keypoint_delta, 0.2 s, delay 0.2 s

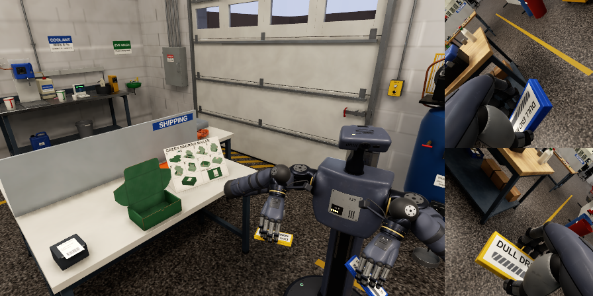R 176 662 769, -3 100 -8, -37 -9 -93, 47, tips 15 17 124, 22 79 126, 4 79 126, -12 79 122, -27 81 110. L 414 664 592, -7 100 -5, 78 9 61, 46, tips 15 -18 124, 20 -81 125, 3 -77 125, -13 -69 121, -27 -75 109. Base. Camera 1739, -1 38 92, 100 2 0

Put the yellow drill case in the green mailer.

R499499501495500487506502514t503544484i499474494m500486497r501493499l500500500 L499499501488499490512502509t504459486i500529492m501512497r500500500l500500500 B563494383
